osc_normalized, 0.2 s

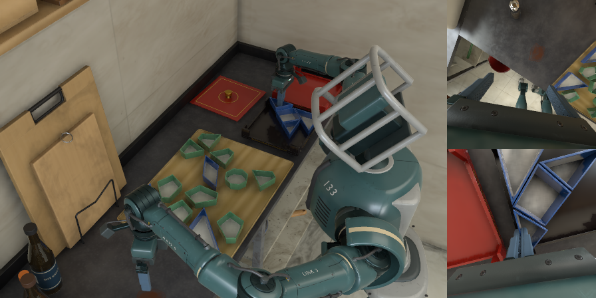R 247 -718 44, 3 8 -100, 38 92 9, 2. L 522 246 271, 0 0 -100, 0 -100 0, 110. Base. Camera 268 979 1301, 9 -74 -66, -99 -12 0

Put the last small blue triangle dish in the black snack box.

[-0.002, 0.002, -0.073, 0.000, 0.000, 0.000, 1.00, 0.000, 0.000, 0.000, 0.000, 0.000, 0.000, -1.00, 0.000, 0.000, 0.000]
